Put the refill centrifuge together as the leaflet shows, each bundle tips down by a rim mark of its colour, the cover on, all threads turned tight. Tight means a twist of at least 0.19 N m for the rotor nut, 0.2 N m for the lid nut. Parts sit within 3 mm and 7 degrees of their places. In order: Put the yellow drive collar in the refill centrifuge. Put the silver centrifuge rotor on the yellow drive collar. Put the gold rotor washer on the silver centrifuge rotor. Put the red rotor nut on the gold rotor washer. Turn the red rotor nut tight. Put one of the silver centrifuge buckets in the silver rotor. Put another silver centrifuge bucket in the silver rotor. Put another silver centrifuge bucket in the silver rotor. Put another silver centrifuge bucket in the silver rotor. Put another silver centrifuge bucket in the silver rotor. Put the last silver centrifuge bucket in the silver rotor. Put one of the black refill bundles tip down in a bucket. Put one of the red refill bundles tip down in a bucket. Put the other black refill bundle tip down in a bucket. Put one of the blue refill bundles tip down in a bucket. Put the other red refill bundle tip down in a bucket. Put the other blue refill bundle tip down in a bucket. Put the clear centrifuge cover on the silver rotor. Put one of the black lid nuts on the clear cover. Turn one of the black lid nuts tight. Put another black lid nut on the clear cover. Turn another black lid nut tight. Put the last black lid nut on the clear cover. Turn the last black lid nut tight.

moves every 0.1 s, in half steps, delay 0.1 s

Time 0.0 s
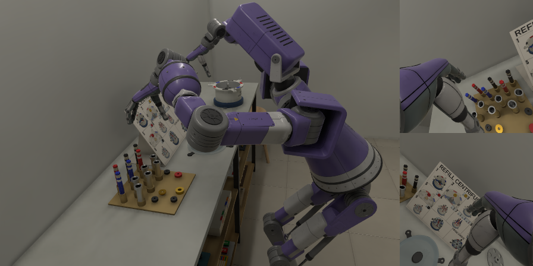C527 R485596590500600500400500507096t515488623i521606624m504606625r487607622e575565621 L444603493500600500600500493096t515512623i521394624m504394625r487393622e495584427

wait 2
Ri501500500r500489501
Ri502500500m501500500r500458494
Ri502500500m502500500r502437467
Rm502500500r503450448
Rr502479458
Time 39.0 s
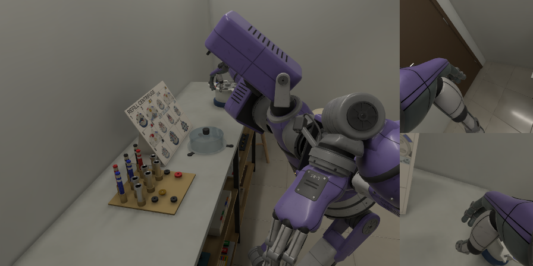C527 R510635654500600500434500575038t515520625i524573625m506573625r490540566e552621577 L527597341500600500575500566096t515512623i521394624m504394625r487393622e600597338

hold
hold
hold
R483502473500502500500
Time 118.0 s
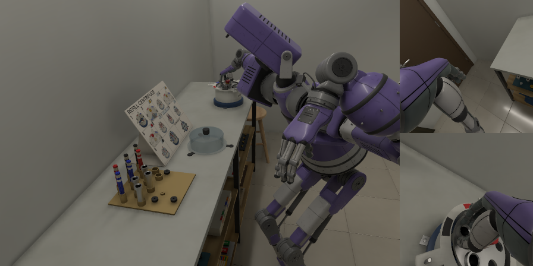C527 R526650707498600499411499546023t515527624i524566626m506565625r490543556e578621633 L545597400500600500575500566096t515512623i521394624m504394625r487393622e617597397

Rt501499500i500502500m500502500
Rt500498500i500502500m500502500
Rt500495500i500505500m500505500r500499502
Rt500496500m500505500r500499505
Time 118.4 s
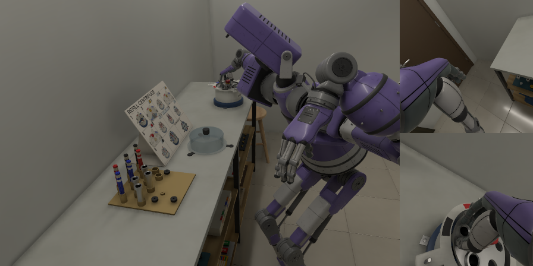C527 R526650707498600499411499546028t515525624i524568626m506567625r490543556e578621633 L545597400500600500575500566096t515512623i521394624m504394625r487393622e617597397

Rt500498500r500499505
Rr500499506
R499496498m501500500r500499505
R494476489502498499500r500499504
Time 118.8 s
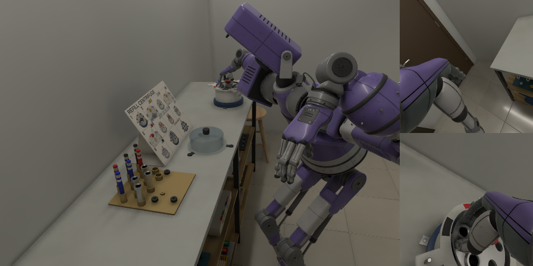C527 R526650707498600499411499546036t515521624i524572626m506572625r490541561e578621633 L545597400500600500575500566096t515512623i521394624m504394625r487393622e617597397

R488456473502494499500
R476462445500488500500r500500501
R463480419498482501500r500500501
R457492409498480501500
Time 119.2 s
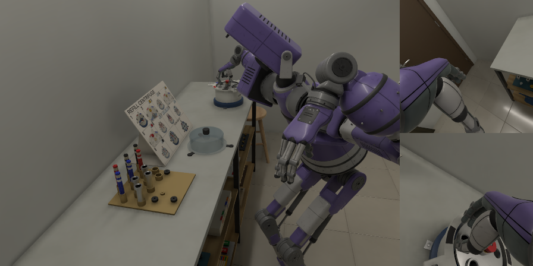C527 R523643700499600500409499542036t515521624i524572626m507572625r490540565e580621633 L545597400500600500575500566096t515512623i521394624m504394625r487393622e617597397

R454498406500480500500
R454502403499480498500
R454502403497480500500e510516490
R456502405498478501500e506512492
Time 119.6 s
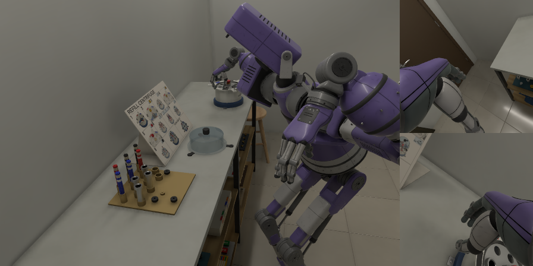C527 R513642680499600501404499528036t515521624i524572626m507572625r490540566e584627629 L545597400500600500575500566096t515512623i521394624m504394625r487393622e617597397

R454502403498478501500
R453502404497480500500
R451500403497480500500
R454500403498478501500
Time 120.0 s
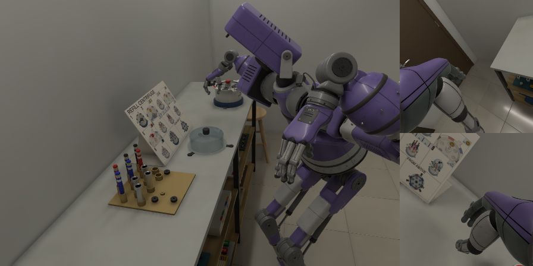C527 R503642659499600501401499513036t515521624i524572626m507572625r490540566e585629628 L545597400500600500575500566096t515512623i521394624m504394625r487393622e618597397

R454502403498478501500
R456502405498480501500
R453500404500480500500
R454500406499478498500
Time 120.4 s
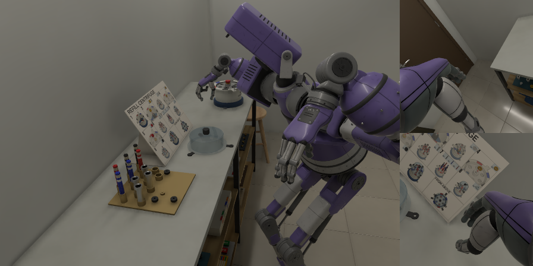C527 R493642637499600500400499497036t515521624i524572626m507572625r490540566e581631629 L545597400500600500575500566096t515512623i521394624m504394625r487393622e618597397

R454500403497478500500
R455500407498480501500
R454500406498480501500
R457500406500480500500
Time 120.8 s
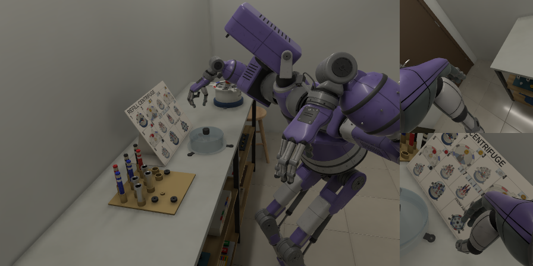C527 R483642616499600500402499481036t515521624i524572626m507572625r490540566e572628632 L545597400500600500575500566096t515512623i521394624m504394625r487393622e618597397

R456500405500480500500
R454500406498480501500
R455500407498480501500
R457500406498480501500
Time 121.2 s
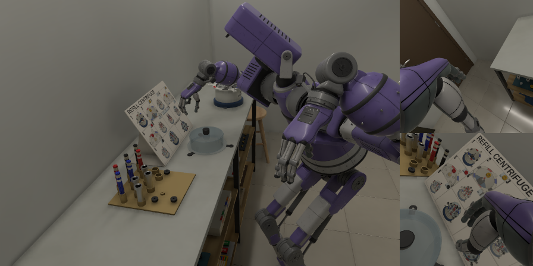C527 R473642595500600500406500466036t515521624i524572626m507572625r490540566e557622636 L545597400500600500575500566096t515512623i521394624m504394625r487393622e618597397

R454502403498480501500
R454500406498480501500
R454500406498480501500
R454500403500478500500
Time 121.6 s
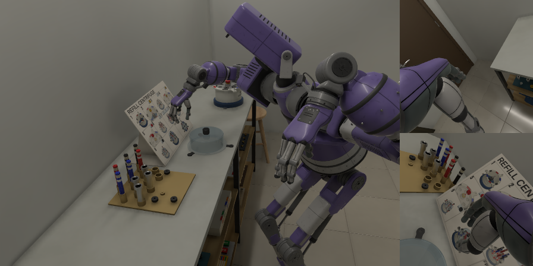C527 R463643575500600500412500452036t515521624i524572626m507572625r490540566e539609636 L545597400500600500575500566096t515512623i521394624m504394625r487393622e618597397

R453500404500478500500
R453500404498480501500e410434453
R453500404498480501500e415446443
R454500403498480501500e419448432
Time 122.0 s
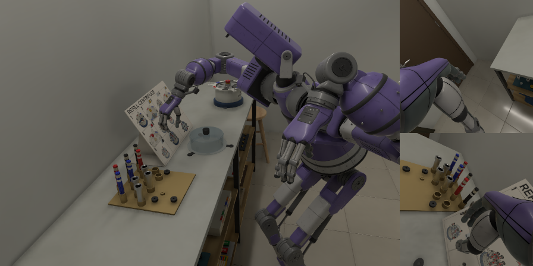C527 R453643553500600501421501439036t515521624i524572626m507572625r490540566e518592628 L545597400500600500575500566096t515512623i521394624m504394625r487393622e618596397

R453498404498480501500e425454427
R453498404498480501500
R453500404498480501500
R453500404498480501500
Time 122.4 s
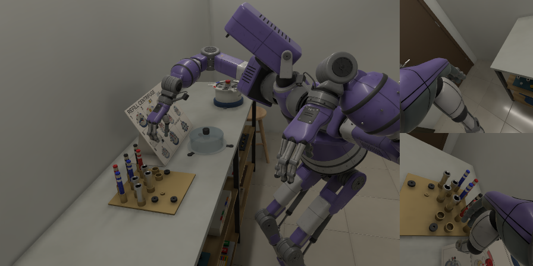C527 R444643532501600501431501427036t515521624i524572626m507572625r490540566e500582611 L545597400500600500575500566096t515512623i521394624m504394625r487393622e618596397

R451500403498480501500
R455506410498480501500
R460512419497482503500
R471526446497488503500
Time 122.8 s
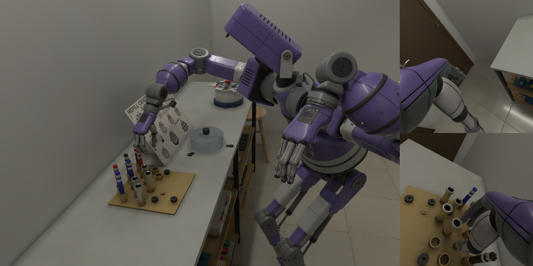C527 R434644512501600501443501418036t515521624i524572626m507572625r490540566e488581592 L545597400500600500575500566096t515512623i521394624m504394625r487393622e618597397

R485534476
R494524492
hold
hold
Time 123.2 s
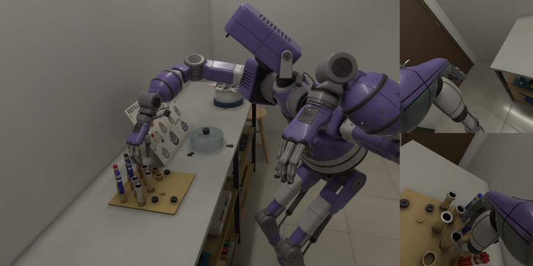C527 R430649504500600500448500415036t515521624i524572626m507572625r490540566e484585583 L545597400500600500575500566096t515512623i521394624m504394625r487393622e618597397

hold
hold
R500518500
R500536500503500500500
R498542501
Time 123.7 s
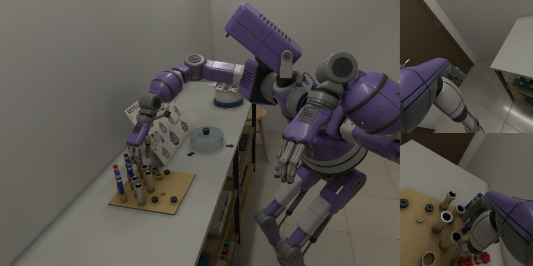C527 R430651504500600500448500415036t515521624i524572626m507572625r490540566e484586583 L545597400500600500575500566096t515512623i521394624m504394625r487393622e618597397

R500538500500500500500
R500522500
hold
hold
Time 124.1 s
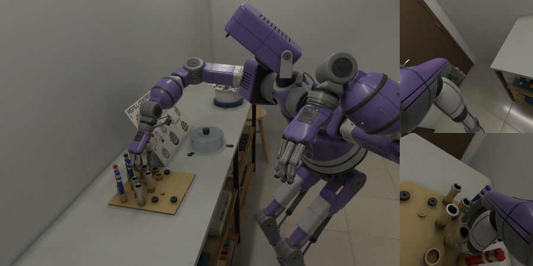C527 R430658504500600500448500415036t515521624i524572626m507572625r490540566e483589582 L545597400500600500575500566096t515512623i521394624m504394625r487393622e618597397

R500500500
Rt500503500i499496500m500497500
Rt500505500i499494500m500495500
Ri500494500m500495500
Rt500504500i500494500m500495500
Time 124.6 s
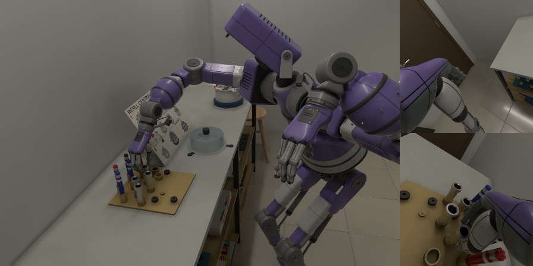C527 R430658504500600500448500415028t515525624i523568626m507568625r490540566e483589582 L545597400500600500575500566096t515512623i521394624m504394625r487393622e618597397

Rt500499500i500494500m500495500
Ri500499500m500497500
Rt500509498i499496499m499497499r500500499
Rt501520495i499493497m499495497r500500497
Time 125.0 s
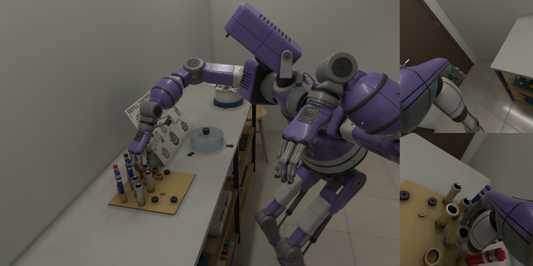C527 R430658504500600500448500415026t515523625i524565626m507564626r490540566e483589582 L545597400500600500575500566096t515512623i521394624m504394625r487393622e618597397

Rt502526492i498489496m499492496
Rt502523493m500491496r500500497
Ri498488496m500489496r500500497
hold
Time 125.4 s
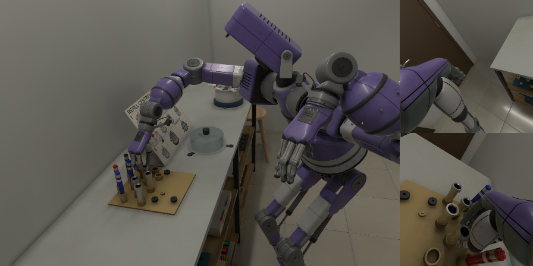C527 R430658504500600500448500415022t515527624i523565625m506565625r490540562e483589582 L545597400500600500575500566096t515512623i521394624m504394625r487393622e618597397

Rr500500497
R500494500
R500468500m500490496r500501497
R502438506
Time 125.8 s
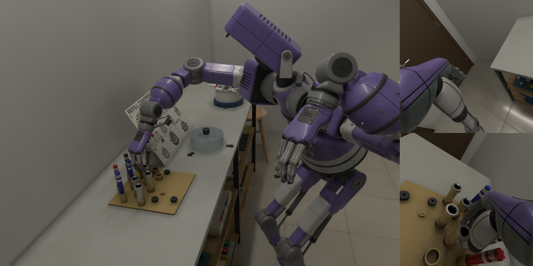C527 R430657504500600500448500415022t515527624i523564625m506564625r490540559e483588582 L545597400500600500575500566096t515512623i521394624m504394625r487393622e618597397

R516424529500508500500e519468539
R529428554500514500500r500501498e533464566
R538442575500520500500
R544458588502524499500
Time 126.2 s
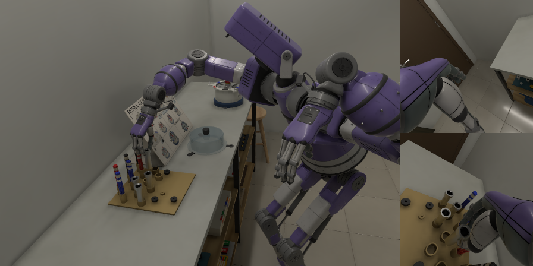C527 R434642512499600500442500419022t515527624i524564625m506564625r490542557e488582591 L545597400500600500575500566096t515512623i521394624m504394625r487393622e618597397

R546470591500524497500
R548470593499524498500
R548476593502524499500
R549482594502524499500
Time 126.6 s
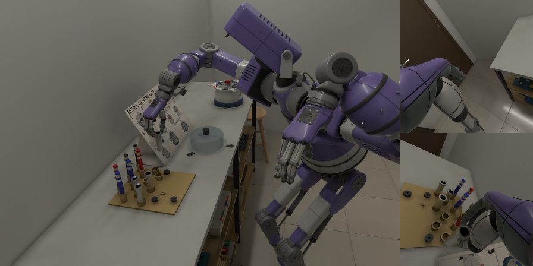C527 R444635532499600500428499431022t515527624i524564625m506564625r490542556e500578610 L545597400500600500575500566096t515512623i521394624m504394625r487393622e618597397

R550486596502524499500
R550492596500526497500
R550494599500526497500
R550496599502526499500
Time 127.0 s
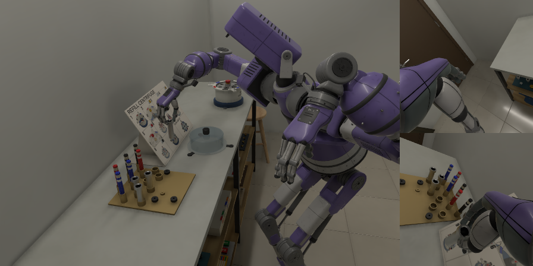C527 R455632553499600499416499446022t515527624i524564625m506564625r490542556e517587626 L545597400500600500575500566096t515512623i521394624m504394625r487393622e618597397

R549496597502526499500
R550496599503526497500
R547494596503524497500e572576516
R550494599502526499500e573572507
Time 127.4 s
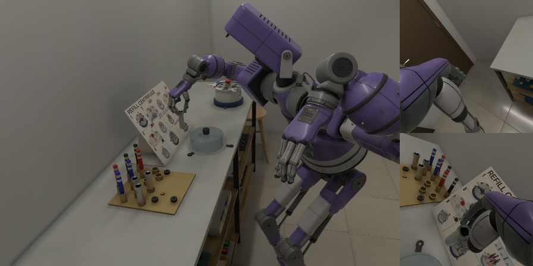C527 R466630574499600500407499463022t515527624i524564625m506564625r490542556e534607635 L545597400500600500575500566096t515512623i521394624m504394625r487393622e618597397

R550494599502526499500
R550496596502524496500
R549496594502524496500
R550494599502526499500
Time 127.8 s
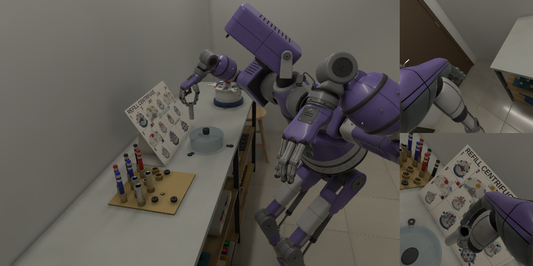C527 R477629595500600499402500481022t515527624i524564625m506564625r490542556e549623635 L545597400500600500575500566096t515512623i521394624m504394625r487393622e618597397

R550494599502526499500
R550494599502526499500e558518492
R547494596502524499500e564498496
R550494599502526499500e567490497
